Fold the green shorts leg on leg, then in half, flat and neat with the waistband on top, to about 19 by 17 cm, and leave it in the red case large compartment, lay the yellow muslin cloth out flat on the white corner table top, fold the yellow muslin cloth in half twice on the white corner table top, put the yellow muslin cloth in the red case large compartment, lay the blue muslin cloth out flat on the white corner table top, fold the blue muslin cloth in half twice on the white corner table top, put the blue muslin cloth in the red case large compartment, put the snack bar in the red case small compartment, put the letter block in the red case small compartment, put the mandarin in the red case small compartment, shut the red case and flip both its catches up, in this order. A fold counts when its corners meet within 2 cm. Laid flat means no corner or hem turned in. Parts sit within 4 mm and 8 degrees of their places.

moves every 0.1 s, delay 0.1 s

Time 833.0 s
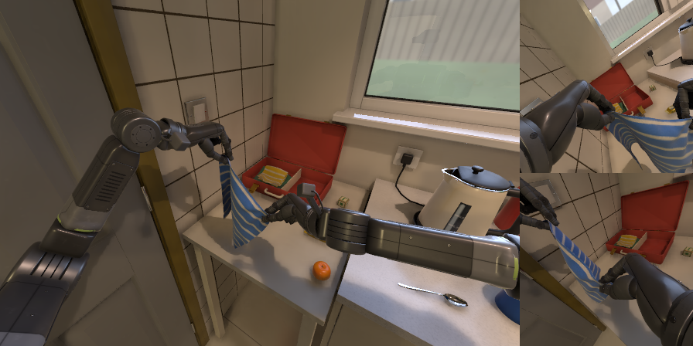C531 R503598349426564520521494598000t514541626i524549625m507550625r490543556l478541551e604562280 L474568372537588529445546430000t515464625i525451626m508451626r490457556l478458551e403590304 E514530

R497498488498503487500 L486517495495497502500
R497497488499503487500 L486516495495497502500
R497498488499503488500 L486518494495497502500
R497499488498504488500 L486518493495496502500
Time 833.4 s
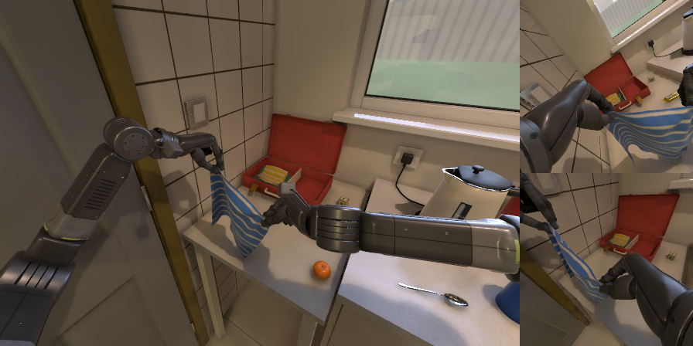C531 R503598345438575521524492597000t514541626i524549625m507550625r490543556l478541551e600554282 L469574371534591525447540425000t515464625i525451625m508451626r490457556l478458551e398591299 E514530

R496500488498504487500 L487519492495496501500
R495499487498504487500 L487519492495497502500
R495499487499503488500e480481508 L488519492494497502500
R495500488498503488500 L489517492494497502500
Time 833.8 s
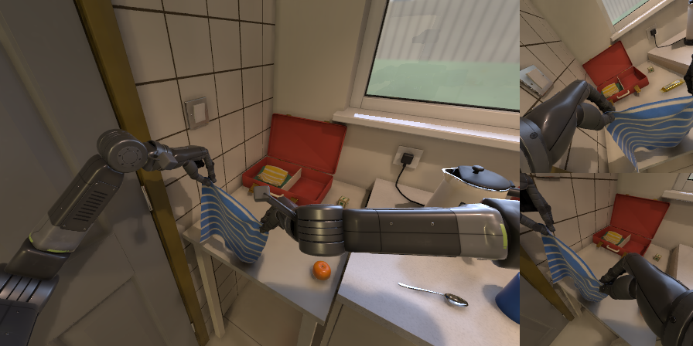C531 R501598340453585522528490596000t514541626i524549625m507550625r490543556l478541551e593547286 L463583368531593520450533420000t515464625i525451625m508451626r490457556l478458551e393593294 E514530

R495500489498504488500 L490517491495498502500
R494501489497505488500 L491518491495499502500
R494501490497505488500 L491518490495499501500
R493502490497505488500 L491518490494499502500
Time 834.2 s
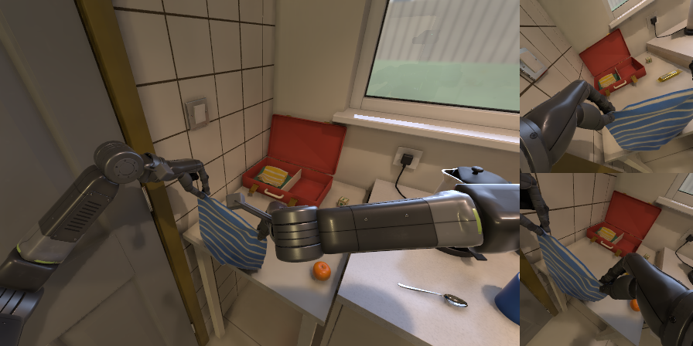C531 R500600337469593521532489594000t514541626i523549625m507550625r490543556l478541551e583542289 L459591365528595513452526417000t515464625i525451625m508451626r490457556l478458551e390594289 E514530

R493502490497504488500 L491517489494499502500
R493502490497504488500e468490506 L492517489495499502500
R493503491497504489500e470492505 L493516489495499502500
R493503491498504490500e471501506 L494515490495500501500
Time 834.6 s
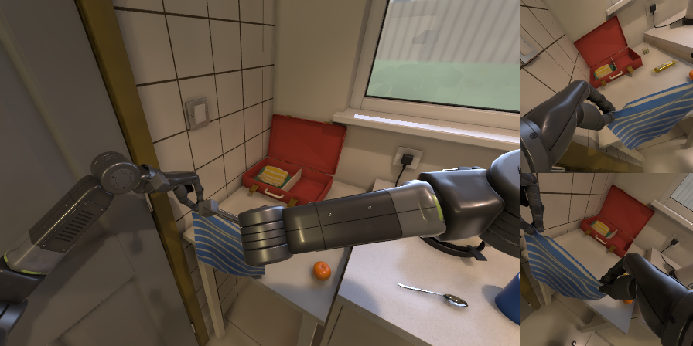C531 R497602333488598518536487592000t514541626i523549625m507550625r490543556l478541551e572538292 L455600360526596506452518414000t515464625i525451625m508451626r490457556l478458551e386594285 E514530

R494502493498504492500e478505505 L496512492496500501500
R496501494498503494500e485507504 L497508494497500501500
R499501497499501496500e491507503 L499504495
hold
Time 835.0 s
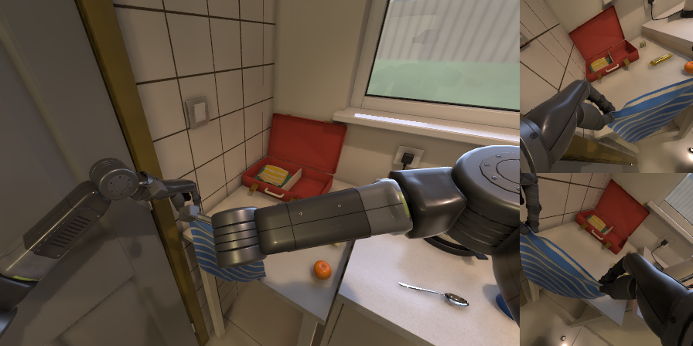C532 R493605334496599517539486591000t514541626i523549625m507550625r490543556l478541551e563542295 L452605361525597502451514414000t515464625i525451625m508451626r490457556l478458551e382596287 E514530

hold
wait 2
L501499499
hold
hold
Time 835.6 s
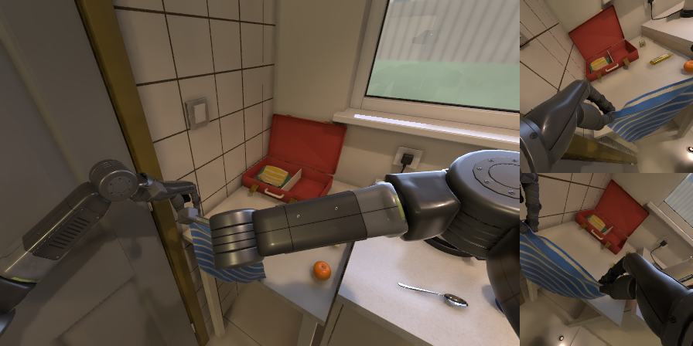C531 R496603331496599517538486592000t514541626i523549625m507550625r490543556l478541551e565541293 L454603358525597502452514413000t515464625i525451625m508451626r490457556l478458551e385594283 E514530

hold
E502509
E508531
E514559
E518575
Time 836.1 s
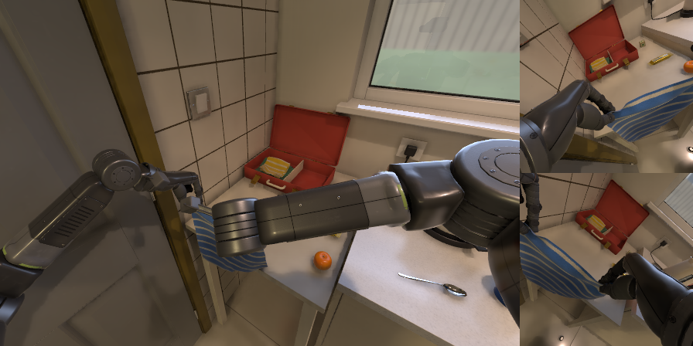C534 R494604334497599517540486591000t514541626i523549625m507550625r490543556l478541551e563542294 L453604362525597501450514415000t515464625i525451625m508451626r490457556l478458551e382596288 E515536

E517569
R500499498 E511545
hold
hold
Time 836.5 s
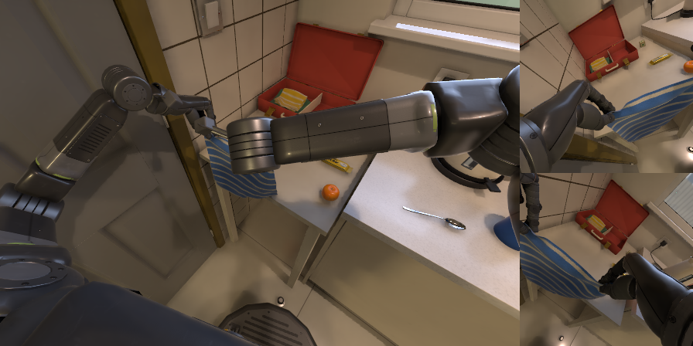C550 R507595336498599517545486588000t514541626i523549625m507550625r490543556l478541551e573533293 L468595366525597500445514418000t515464625i525451625m508451626r490457556l478458551e393586297 E519550

R501499499
hold
hold
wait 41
R501502499e502516503 L501502499
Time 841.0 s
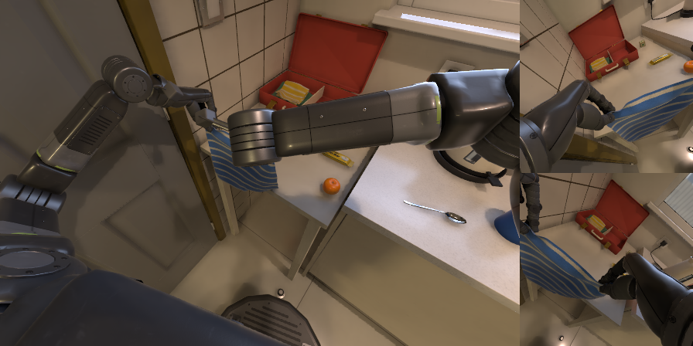C552 R508594336498599517546486588000t514541626i523549625m507550625r490543556l478541551e574532293 L469594367525597500444514418000t515464625i525451625m508451626r490457556l478458551e393586298 E519550

R501510499e505540506 L501510499e498507500
R501520499e506562509 L501519500e496514500
R501526499e504571508 L501525500e496519500
R500530499500500501500e501575507 L501529499e496522499
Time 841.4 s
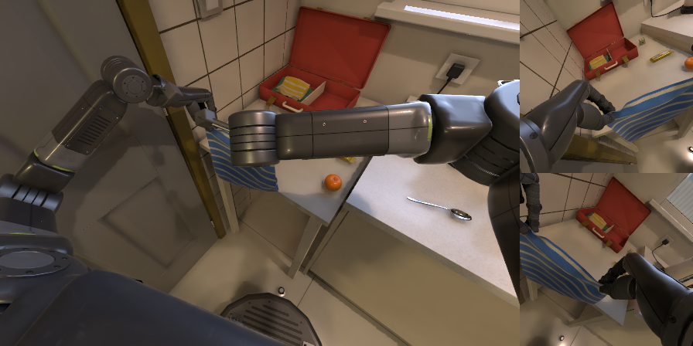C552 R505598338498599517546486588000t514541626i523549625m507550625r490543556l478541551e573550297 L465598368525597500444514418000t515464625i525451625m508451626r490457556l478458551e389587299 E519550

R500526499e498565505 L500525499e496520500
R501523499500500500500e496560504 L500523499e496520501
R501520499e493560504 L501520499e496519502
R500517498e491558504 L501516498e496517503
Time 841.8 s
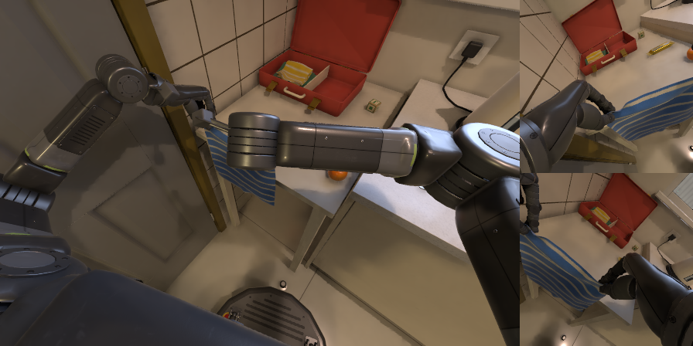C554 R505601337497599516546487588000t514541626i523549625m507550625r490543556l478541551e573569297 L466601367525597500445514418000t515464625i525451625m508451626r490457556l478458551e388589298 E519550

R500510498e492538503 L501508498e496511503
R500501498 L500500498
hold
R501499498501500500500
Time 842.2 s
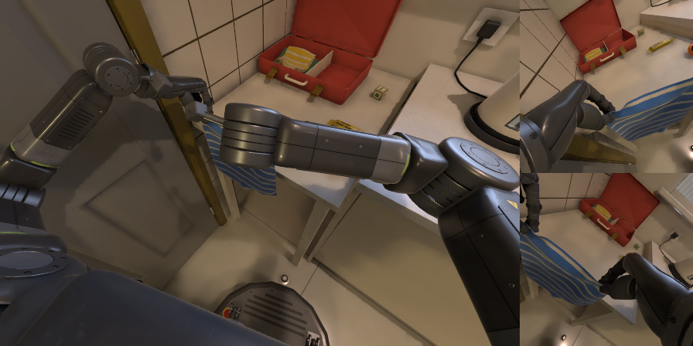C556 R501592329497599517544486589000t514541626i523549625m507550625r490543556l478541551e568567292 L461592359525597501446514417000t515464625i525451625m508451626r490457556l478458551e384580289 E519550

R501501499
hold
hold
hold
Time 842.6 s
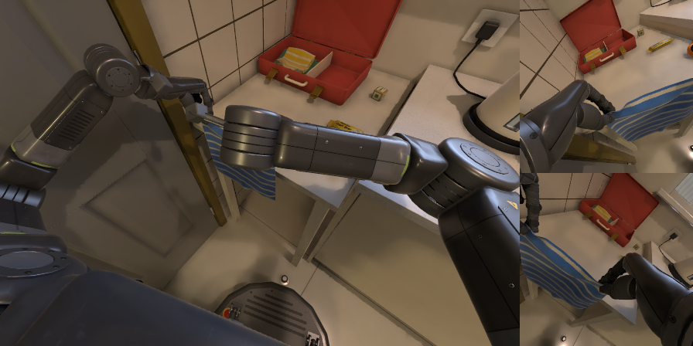C556 R501593330497598517544486589000t514541626i523549625m507550625r490543556l478541551e569568293 L461593359525597500446514417000t515464625i525451625m508451626r490457556l478458551e384581290 E519550

hold
hold
hold
hold
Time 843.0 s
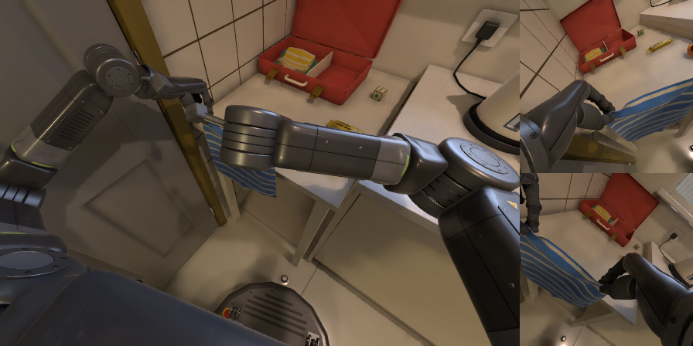C556 R501593330497598517544486589000t514541626i523549625m507550625r490543556l478541551e569568293 L461593359525597500446514417000t515464625i525451625m508451626r490457556l478458551e384581290 E519550

hold
hold
hold
R501502499 L500502500
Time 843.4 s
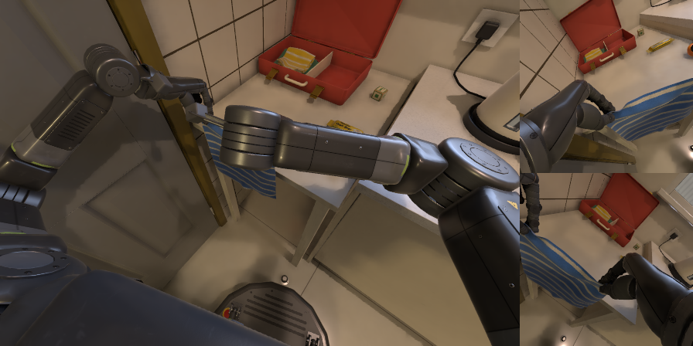C556 R501593330497598517544486589000t514541626i523549625m507550625r490543556l478541551e569568293 L461593359525597500446514417000t515464625i525451625m508451626r490457556l478458551e384581290 E519550

R501506499e501495501 L499505500
R502510499e503496500 L499509501500499500500
R503511499500501500500e503495500 L499512502
R503513500e504494500 L501514503
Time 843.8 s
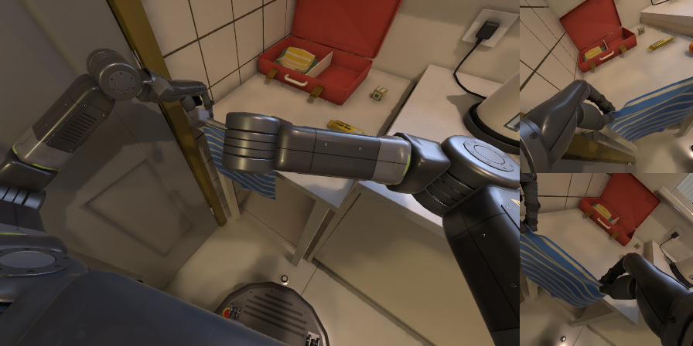C556 R502597330497598517544486589000t514541626i523549625m507550625r490543556l478541551e570566293 L461597360525597500447514416000t515464625i525451625m508451626r490457556l478458551e384582288 E519550

R504514502e505490501 L502514503
R505514504499500500500e506488501 L503514504499500501500
R506514505e506489500 L505514506
R507513506499500501500e506495499 L507513508
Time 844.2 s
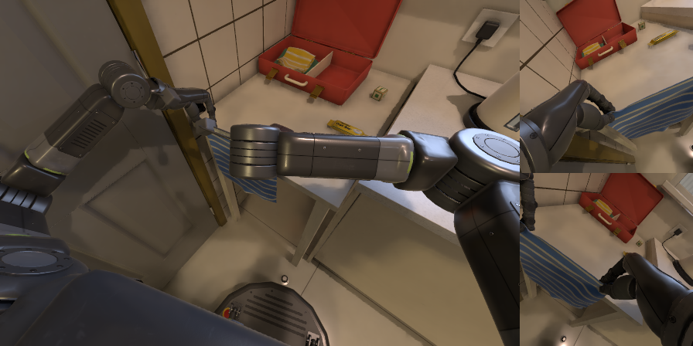C556 R503603332497599516544487589000t514541626i523549625m507550625r490543556l478541551e572562293 L462603362525597499447513416000t515464625i525451625m508451626r490457556l478458551e386585289 E519550

R508512507 L507512508500500501500
R508511509499500501500 L508510508
R509509509 L508508509499499501500
R509508509 L509508510
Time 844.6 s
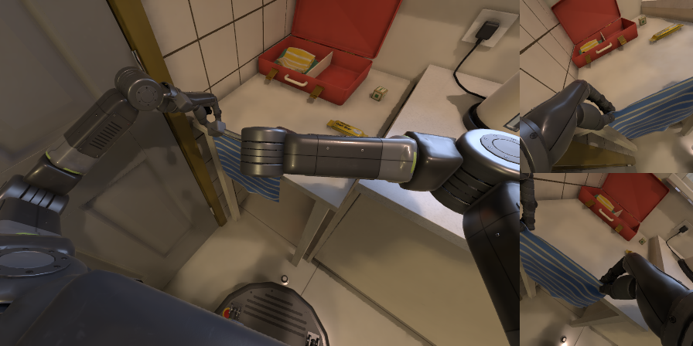C556 R506608335496599515545488589000t514541626i523549625m507550625r490543556l478541551e575564292 L465608366524597499447512416000t515464625i525451625m508451626r490457556l478458551e390589292 E519550

R510507510499500501500 L509507511
R511506512 L510506511500500501500
R510505512 L510504512500500501500
R511503512500500500500 L511503512499500501500
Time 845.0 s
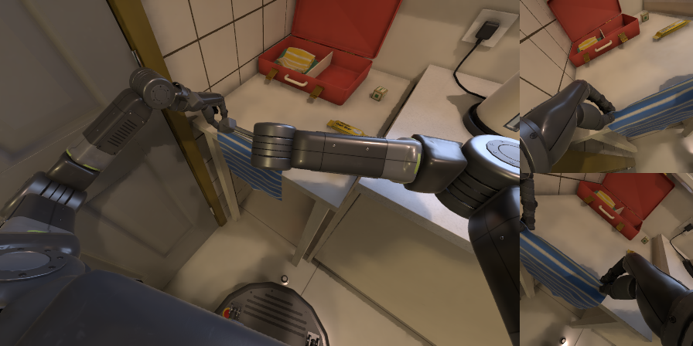C556 R510611341495599514545490589000t514541626i523549625m507550625r490543556l478541551e578565291 L468611371523597498447510416000t515464625i525451625m508451626r490457556l478458551e395591296 E519550

R511502511 L511502512
R511501512499500501500e506496499 L510501512
R510501512e505497499 L510501512
R511500512e504504498 L511500512
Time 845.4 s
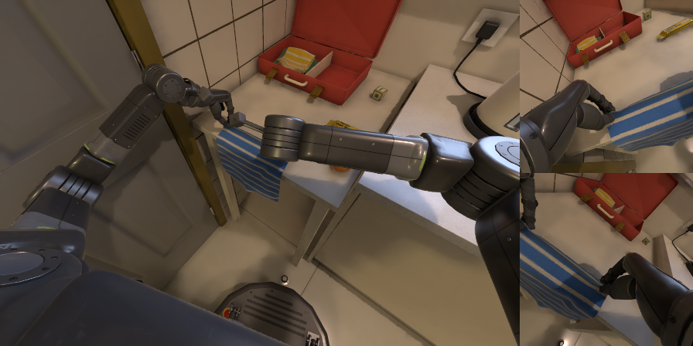C556 R514612346495599512545491589000t514541626i523549625m507550625r490543556l478541551e580564290 L472612376522597497447509416000t515464625i525451625m508451626r490457556l478458551e401593301 E519550

R511500512 L511499513500500500500
R512500512500500500500 L511500513
R511500512 L510500513499500501500
R511499512 L510499513
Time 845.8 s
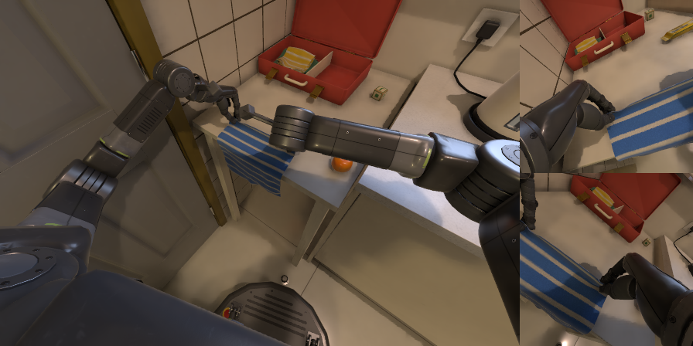C556 R518612351495599512545492589000t514541626i523549625m507550625r490543556l478541551e582566290 L476613382522597496447508416000t515464625i525451625m508451626r490457556l478458551e407593305 E519550

R511499513500500501500 L511499513
R512499513 L511500512
R512500512499500500500 L511499512
R511500512 L511499512500500501500
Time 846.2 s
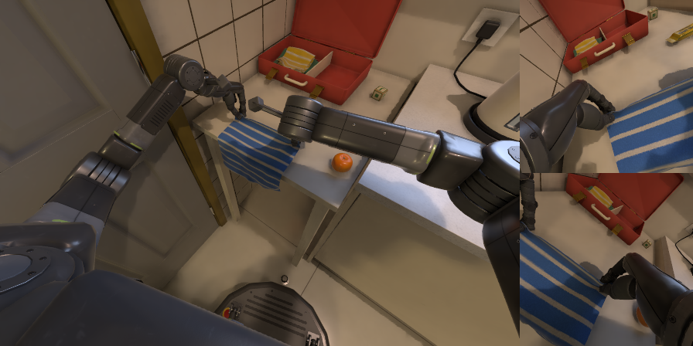C556 R522613357494599511545493589000t514541626i523549625m507550625r490543556l478541551e583565289 L480613387522597495447508416000t515464625i525451625m508451626r490457556l478458551e413592309 E519550

R511499512 L510499513
R511499512500500501500 L511498513
R511499512 L510499512
R511500512 L511499512500500500500
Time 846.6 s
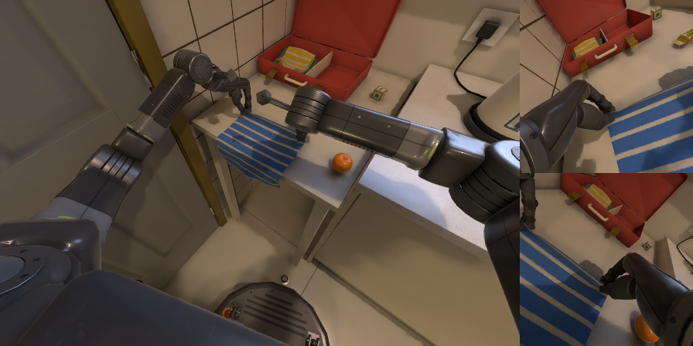C556 R526613363494599510545494589000t514541626i523549625m507550625r490543556l478541551e583565289 L485613394521598495447507416000t515464625i525451625m508451626r490457556l478458551e420591313 E519550

R511499512e500496501 L510499513
R511499512499500500500 L511498513499500501500
R512499512 L511499512
R511499512 L511499512
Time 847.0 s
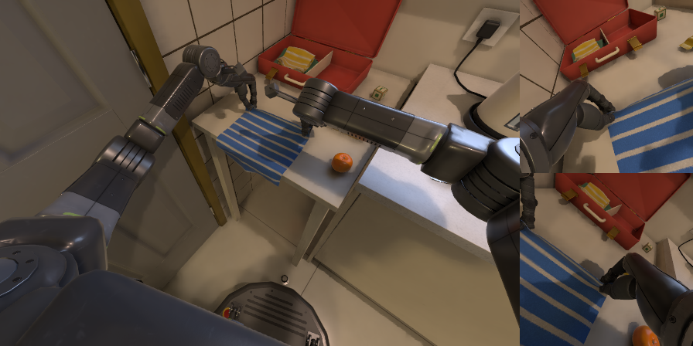C556 R530613368494599509545495589000t514541626i523549625m507550625r490543556l478541551e583564289 L488613398520598493446505416000t515464625i525451625m508451626r490457556l478458551e427588317 E519550

R511499512500500501500 L511499512
R511499512 L510498512
R511499512 L510499512499499501500
R510499511500500500500 L510499512
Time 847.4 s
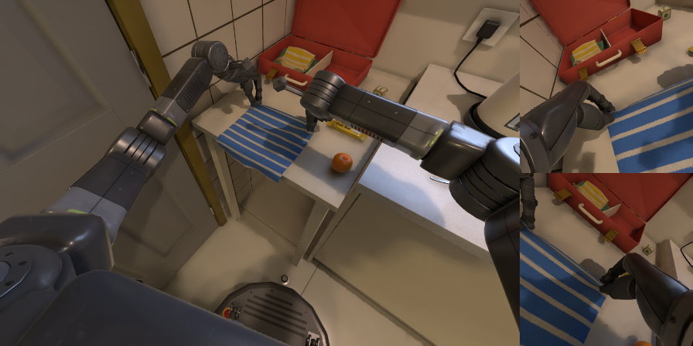C556 R534613373493599509545495589000t514541626i523549625m507550625r490543556l478541551e582564289 L492613404520598492447504415000t515464625i525451625m508451626r490457556l478458551e434585321 E519550

R510499510499500500500 L509499511
R508499508 L507499508
R506499505500500501500 L505498505
R503499502 L503499502
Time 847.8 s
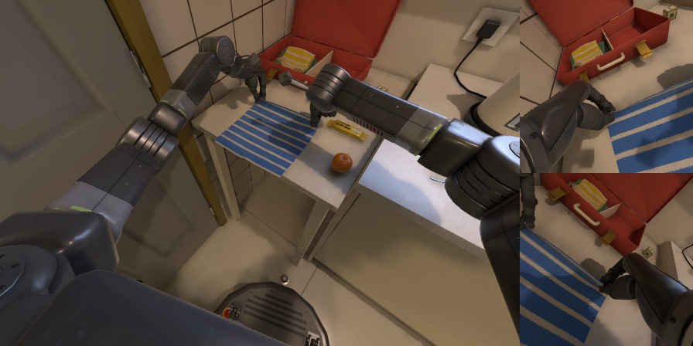C556 R537614377492599507545497589000t514541626i523549625m507550625r490543556l478541551e581564290 L495614408520598492447504415000t515464625i525451625m508451626r490457556l478458551e439582323 E519550

hold
hold
hold
R501499501 L502499501500501500500
R502499503500499500500 L503499504
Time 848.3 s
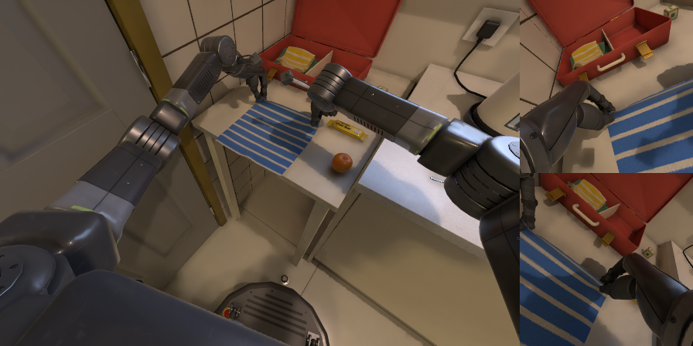C556 R537614378492599508545497589000t514541626i523549625m507550625r490543556l478541551e581564290 L496614408520598492447504415000t515464625i525451625m508451626r490457556l478458551e440581323 E519550

R502499506 L505499508
R502499507 L504499510
R502499506 L504499510500500501500
R502500505 L504500508
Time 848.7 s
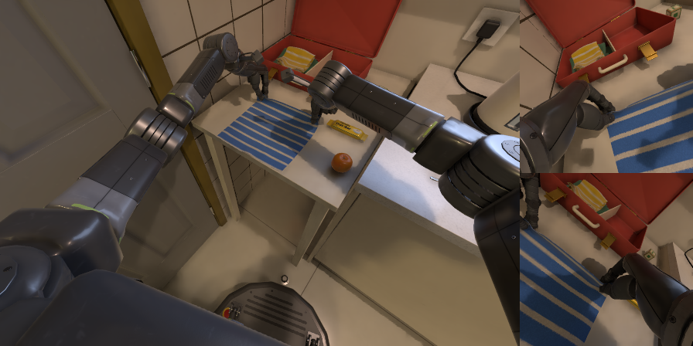C556 R537614381492599507544497590000t514541626i523549625m507550625r490543556l478541551e578564290 L497614413519598491446503416000t515464625i525451625m508451626r490457556l478458551e446577325 E519550

R503502504 L504501506
R503503503 L504502503
R503503502 L503502501
R503502501 L502501501
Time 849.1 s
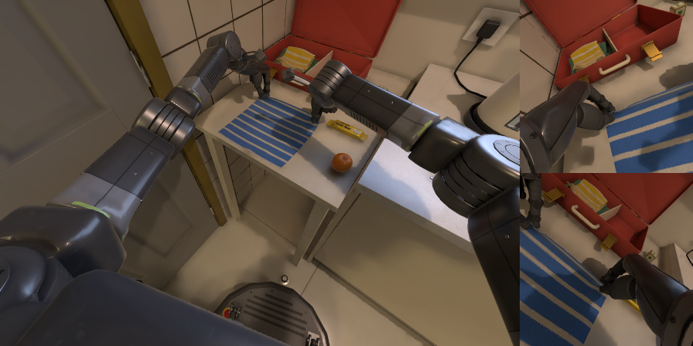C556 R538615383492599507544497590000t514541626i523549625m507550625r490543556l478541551e577565291 L498616415519598491446503416000t515464625i525451625m508451626r490457556l478458551e450573326 E519550

R502501500501500499500t502514495i499496498m499496497r500499502l500499501 L501500500501500499500t501485494i498504498m498505496r500501502l500501501
R501499499502500499500t501499498i501508501m500506499r500498506l501499503 L501499498502500499500t500497497i500491501m498494498r500501504l500501503
R501499500503500499500t501490499i501513501m500513500r500499506l501498507 L500499499502500499500t500506499i500486500m499487499r500503507l501503506
R503498501503500499500t501488499i501516500m500513500r500498507l500499505 L501498501502500499500t500509500i501483501m499486500r500502507l501502507
